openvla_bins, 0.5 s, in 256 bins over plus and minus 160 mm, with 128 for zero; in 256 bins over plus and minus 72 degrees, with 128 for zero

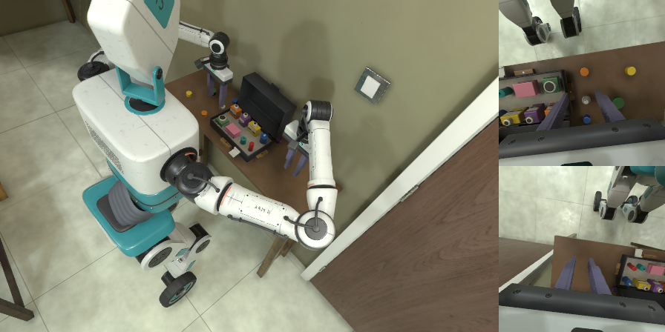R 141 8 985, -14 57 81, -66 -66 35, 30. L -142 -291 1284, -14 58 80, -66 -66 36, 65. Base. Camera 980, 14 -57 -81

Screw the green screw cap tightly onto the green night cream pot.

128 128 128 128 128 128 59 112 64 186 128 128 128 129 128 128 128
